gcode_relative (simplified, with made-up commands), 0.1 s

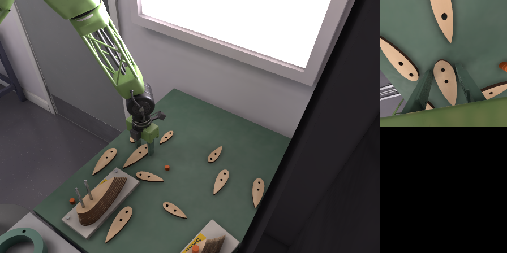R 760 85 3, 0 0 -100, 74 -67 0, 52. Camera 816 -636 827, 11 71 -70, 99 -11 4

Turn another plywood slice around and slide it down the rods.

G91 G1 X0.1 Y0.0 Z0.3 A0.0 B0.0 C0.0 S41.4
